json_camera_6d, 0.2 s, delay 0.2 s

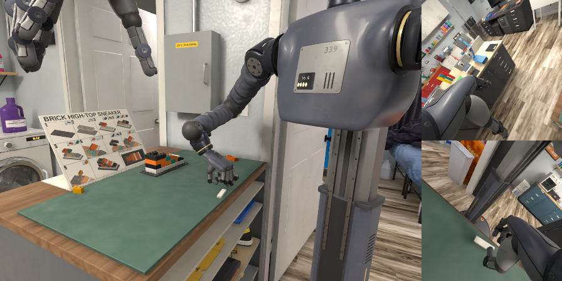R 38 161 839, -1 98 21, 94 8 -32, 14, tips 17 26 106, 17 68 108, 6 44 74, -10 40 66, -21 39 59. L -125 -85 263, -2 98 21, 84 -10 54, 96, tips 15 12 123, 21 -106 124, 4 -106 125, -13 -107 122, -28 -104 102. Base. Camera 371, 2 -98 -21
{"right": {"position": [0.038, 0.161, 0.839], "rotation": [0.334, -0.195, 0.922, 0.943, 0.082, -0.324], "gripper": 0.014, "thumb": [0.017, 0.026, 0.106], "index": [0.017, 0.068, 0.108], "middle": [0.006, 0.044, 0.074], "ring": [-0.010, 0.040, 0.066], "little": [-0.021, 0.039, 0.059]}, "left": {"position": [-0.125, -0.085, 0.263], "rotation": [-0.545, -0.184, 0.818, 0.838, -0.100, 0.536], "gripper": 0.096, "thumb": [0.015, 0.012, 0.123], "index": [0.021, -0.106, 0.124], "middle": [0.004, -0.106, 0.125], "ring": [-0.013, -0.107, 0.122], "little": [-0.028, -0.104, 0.102]}, "base": [0.000, 0.000, 0.000]}

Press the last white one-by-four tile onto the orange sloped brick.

{"right": {"position": [0.038, 0.165, 0.839], "rotation": [0.339, -0.194, 0.921, 0.941, 0.081, -0.329], "gripper": 0.015, "thumb": [0.017, 0.026, 0.107], "index": [0.017, 0.068, 0.108], "middle": [0.006, 0.044, 0.075], "ring": [-0.010, 0.040, 0.066], "little": [-0.021, 0.039, 0.059]}, "left": {"position": [-0.125, -0.085, 0.263], "rotation": [-0.545, -0.184, 0.818, 0.838, -0.100, 0.536], "gripper": 0.096, "thumb": [0.015, 0.012, 0.123], "index": [0.021, -0.106, 0.124], "middle": [0.004, -0.106, 0.125], "ring": [-0.013, -0.107, 0.122], "little": [-0.028, -0.104, 0.102]}, "base": [0.000, 0.000, 0.000]}
